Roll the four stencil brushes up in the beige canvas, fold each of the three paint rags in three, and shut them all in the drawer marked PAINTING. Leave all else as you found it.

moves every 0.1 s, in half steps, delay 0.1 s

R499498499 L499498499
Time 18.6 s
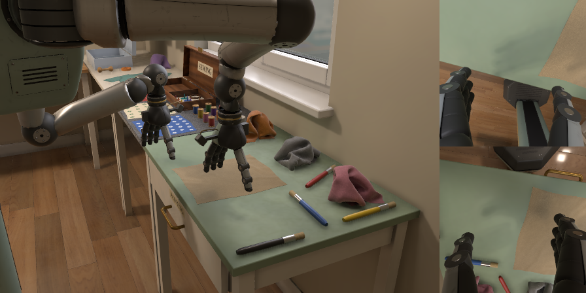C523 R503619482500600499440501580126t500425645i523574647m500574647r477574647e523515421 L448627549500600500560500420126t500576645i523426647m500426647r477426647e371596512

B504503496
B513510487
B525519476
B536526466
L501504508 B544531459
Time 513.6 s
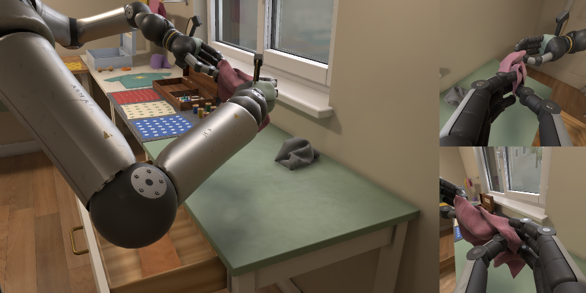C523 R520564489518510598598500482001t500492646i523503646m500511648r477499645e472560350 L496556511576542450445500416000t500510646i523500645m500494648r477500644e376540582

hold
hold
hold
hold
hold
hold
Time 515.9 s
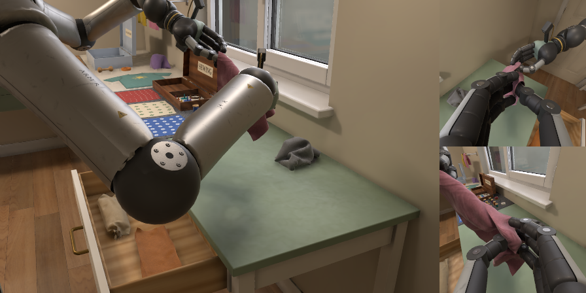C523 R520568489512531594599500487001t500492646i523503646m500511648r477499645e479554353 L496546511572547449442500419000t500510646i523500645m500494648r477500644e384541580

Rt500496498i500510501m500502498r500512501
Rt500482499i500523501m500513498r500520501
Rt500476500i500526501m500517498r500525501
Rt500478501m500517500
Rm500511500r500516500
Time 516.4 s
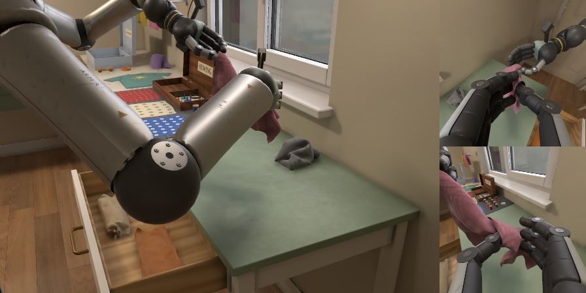C523 R520568489512531594599500487028t500477645i523523647m500522646r477518646e479554353 L496546511572547449442500419000t500510646i523500645m500494648r477500644e384541580

Rt500494500
hold
hold
hold
hold
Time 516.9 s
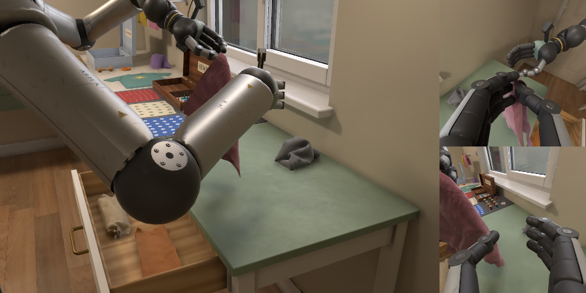C523 R520568489512531594599500487044t500468645i523530647m500530647r477530646e479554353 L496546511572547449442500419000t500510646i523500645m500493648r477500644e384541580

hold
hold
hold
hold
hold
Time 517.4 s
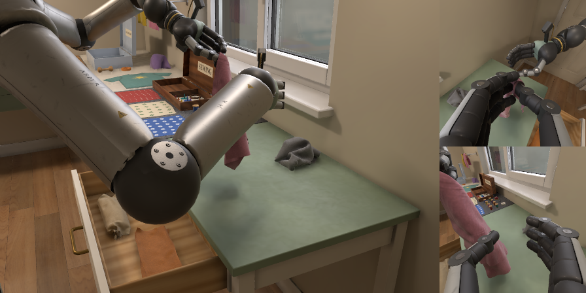C523 R520568489512531594599500487044t500468645i523530647m500530647r477531646e479554353 L496546511572547449442500419000t500510646i523500645m500493648r477500644e384541580

hold
hold
hold
R496500486497498501500t500499500i500501500m500501500
R495500472494496499500t500498500r500501501
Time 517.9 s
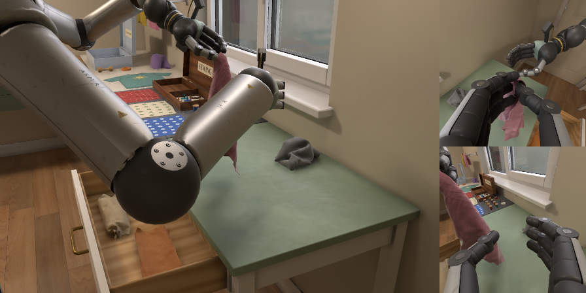C523 R520568488512531594599500487044t500468645i523530647m500530647r477531646e479554353 L496546511572547449442500419000t500510646i523500645m500493648r477500644e384541580

R495500456491494500500i500502500m500502500
R495504444488492500500r500501500
R494510446488492500500t500498500i500502500m500502500r500501500
R493518455495492502500t500499500i500501500m500501500e494476474
R490532469508490502500
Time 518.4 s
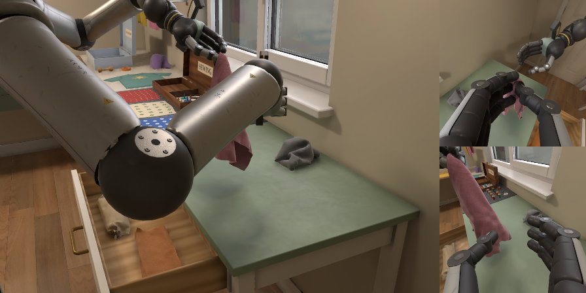C523 R519570476506539592600500493048t500466645i523532647m500532647r477532647e477547345 L496546510572547448442500419000t500510646i523500645m500493648r477500644e384541580

R489542478522490501500i500499500m500499500
R490550485530490501500
R491554488531492499500t500501500i500499500m500499500r500499500
R489556491531492499500
R489558491530490501500
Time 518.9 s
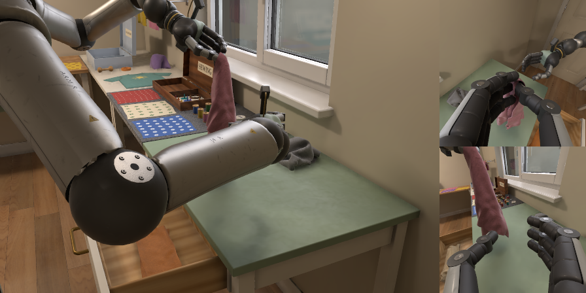C523 R517582471498518598600501502048t500466645i523532647m500532647r477532647e471552341 L496546510572547449442500419000t500510646i523500645m500493648r477500644e384541580

R489558491530490501500i500499500m500499500r500499500
R488554493528490500500
R490544494523492499500
R493532496516496500500
R496514500509498500500
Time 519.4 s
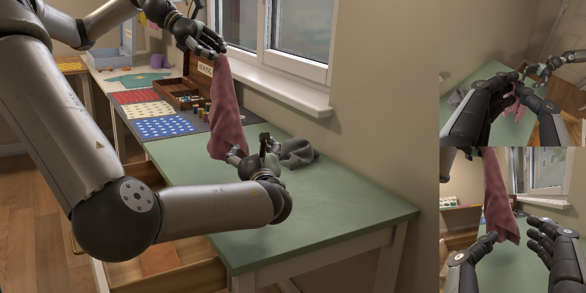C523 R514596469489494599599500511047t500467645i523531647m500531647r477531647e467564348 L496546511572547449442500419000t500510646i523500645m500493648r477500644e384541580

R496502500
hold
hold
hold
hold
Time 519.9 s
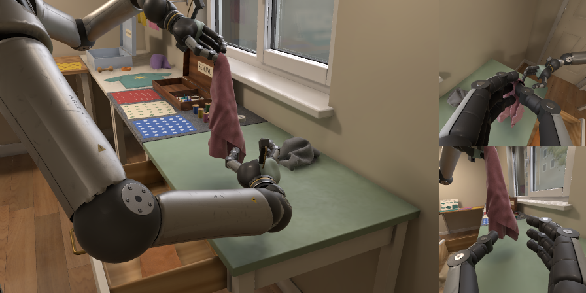C523 R514597469489491599599500511047t500467645i523531647m500531647r477531647e466565350 L496546511572547449442500419000t500510646i523500645m500493648r477500644e384541580

hold
hold
hold
hold
hold
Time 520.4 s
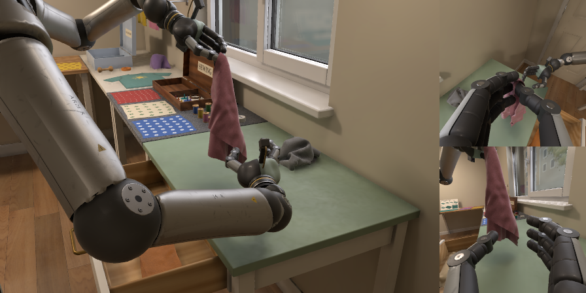C523 R514597469489491599599500511047t500467645i523531647m500531647r477531647e466565350 L496546511572547449442500419000t500510646i523500645m500493648r477500644e384541580

hold
hold
hold
hold
hold
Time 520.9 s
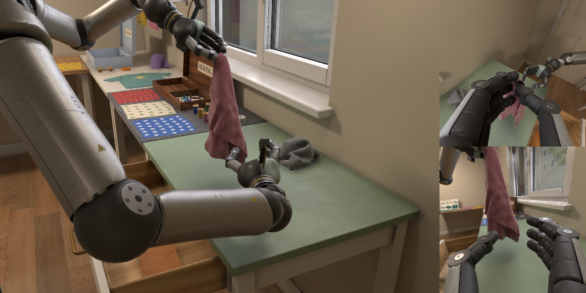C523 R514597469489491599599500511047t500467645i523531647m500531647r477531647e466565350 L496546511572547449442500419000t500510646i523500645m500493648r477500644e384541580

hold
hold
hold
hold
hold
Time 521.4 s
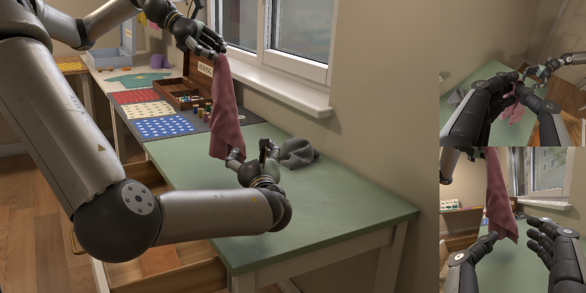C523 R514597469489491599599500511047t500467645i523531647m500531647r477531647e466565350 L496546511572547449442500419000t500510646i523500645m500493648r477500644e384541580

hold
hold
hold
hold
hold
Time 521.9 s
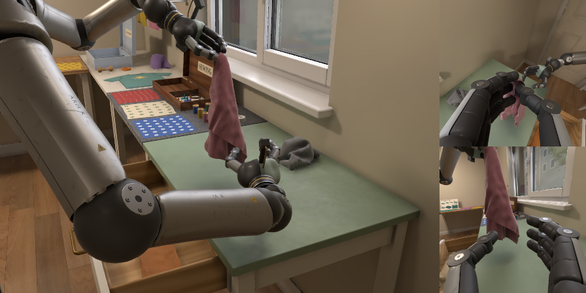C523 R514597469489491599599500511047t500467645i523531647m500531647r477531647e466565350 L496546511572547449442500419000t500510646i523500645m500493648r477500644e384541580

hold
hold
hold
hold
hold
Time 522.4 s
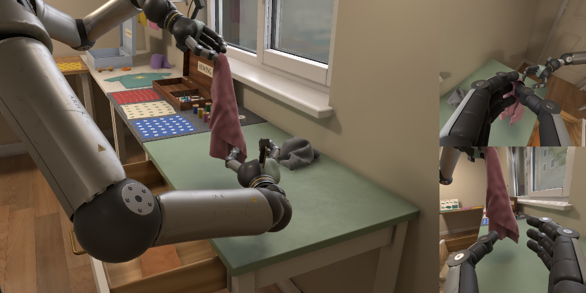C523 R514597469489491599599500511047t500467645i523531647m500531647r477531647e466565350 L496546511572547449442500419000t500510646i523500645m500493648r477500644e384541580

hold
hold
hold
hold
hold
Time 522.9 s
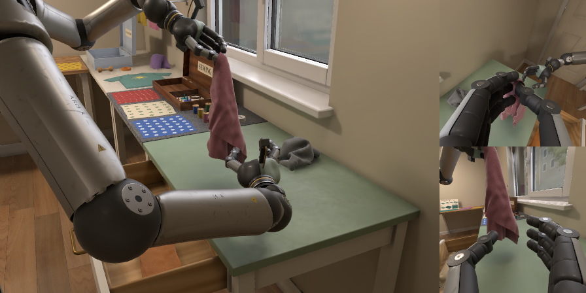C523 R514597469489491599599500511047t500467645i523531647m500531647r477531647e466565350 L496546511572547449442500419000t500510646i523500645m500493648r477500644e384541580

hold
hold
hold
hold
hold
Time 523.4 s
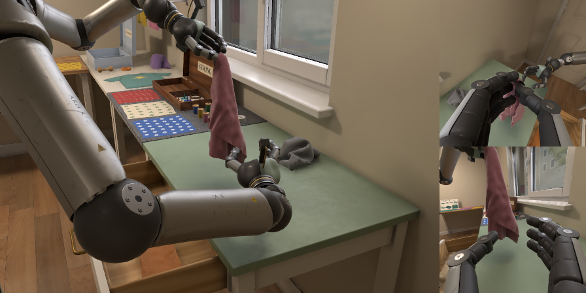C523 R514597469489491599599500511047t500467645i523531647m500531647r477531647e466565350 L496546511572547449442500419000t500510646i523500645m500493648r477500644e384541580

hold
hold
hold
hold
hold
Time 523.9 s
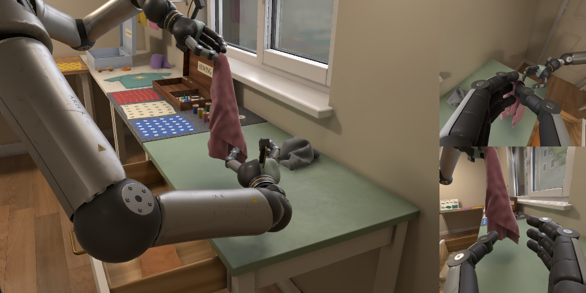C523 R514597469489491599599500511047t500467645i523531647m500531647r477531647e466565350 L496546511572547449442500419000t500510646i523500645m500493648r477500644e384541580

hold
hold
hold
hold
hold
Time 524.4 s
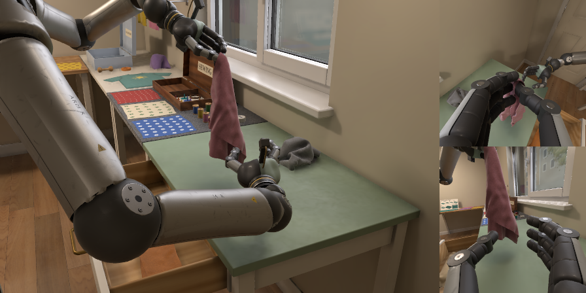C523 R514597469489491599599500511047t500467645i523531647m500531647r477531647e466565350 L496546511572547449442500419000t500510646i523500645m500493648r477500644e384541580

hold
hold
hold
hold
hold
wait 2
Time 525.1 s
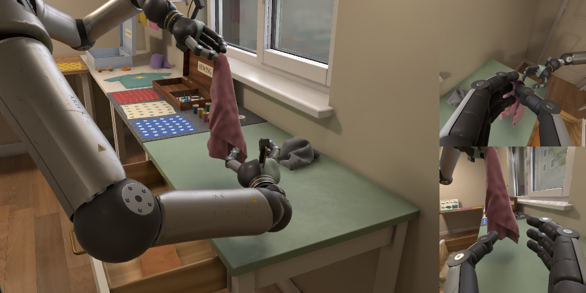C523 R514597469489491599599500511047t500467645i523531647m500531647r477531647e466565350 L496546511572547449442500419000t500510646i523500645m500493648r477500644e384541580

hold
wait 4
R495500497500504500500t500501500r500499500 L502498497500496500500e508512493
R490500494500510500500 L507500495499492497500e512526486
R485500489503516499500t500502500i500499500m500499500 L512502495498488495500e514536480
R485500487503520499500r500499500 L516504493498484495500e513540477
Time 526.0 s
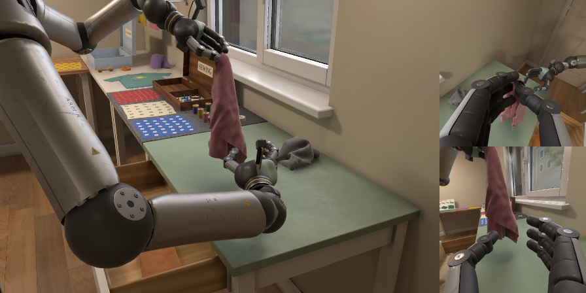C523 R513597469494491599600500507046t500467645i523531647m500531647r477530647e464566349 L498547510574546451445500417000t500510646i523500645m500493648r477500644e385544579

R482500487503522499500 L518502492497482494500e513534477
R482500487503524499500i500499500m500499500r500499500 L518502492497482494500
R482502487503524499500i500499500 L518504492497482494500
R484500488503522499500t500501500m500499500r500499500e461508483 L520504493498482492500
R483500490503522499500i500499500m500499500e465508485 L520504493498482492500
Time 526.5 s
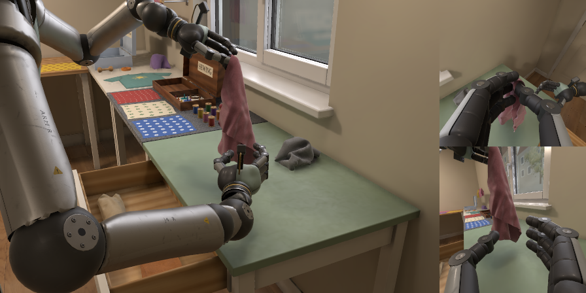C523 R509597465514489598599499485044t500468645i523530647m500530647r477530647e452569342 L504548508584540463459501409000t500510646i523500645m500493648r477500644e388552574

R483502490502522501500i500499500m500499500r500499500 L518504492497482494500
R484502491502522501500 L518502489497482494500
R488500493503522499500t500501500i500499500m500499500r500499500 L518502489498482492500
R489502496503524499500 L518502489499482493500
R489502499503524499500 L518502489498482495500
